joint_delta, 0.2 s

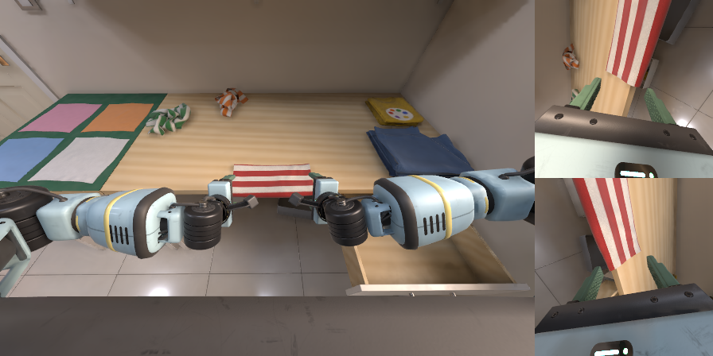R joints 109 39 -114 129 12 -78 18, 504 -137 856, 79 7 -61, 61 0 79, 77. L joints 93 37 -97 128 10 -85 6, 496 108 855, 79 -7 -61, -61 0 -79, 77. Torso joints 407. Base. Head 0 52. Camera 189 0 1306, 62 0 -78, 0 -100 0

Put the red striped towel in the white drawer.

R461480484492422461528507 L470503473498412519519507 B500500500
